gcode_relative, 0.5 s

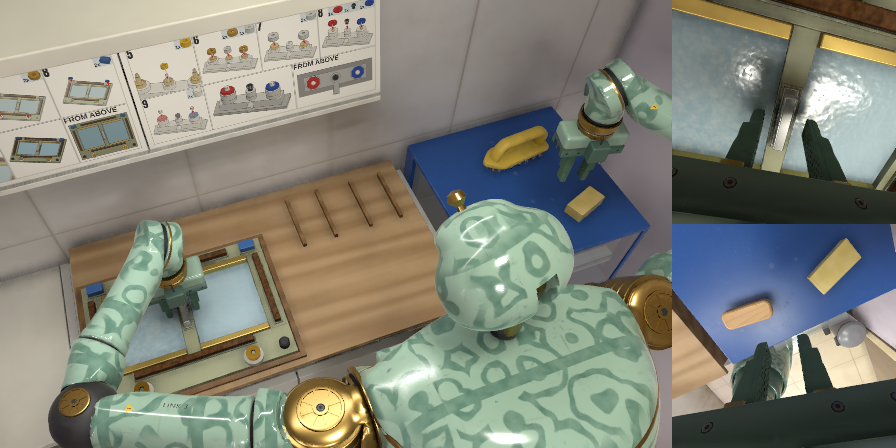R 400 -366 1060, 0 0 -100, -25 -97 0, 28. L 472 388 896, 1 0 -100, 0 -100 0, 40. Base. Camera -158 325 1938, 55 -21 -81, -35 -94 1

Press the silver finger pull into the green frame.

T2 G91 G1 X-1.8 Y0.4 Z24.2
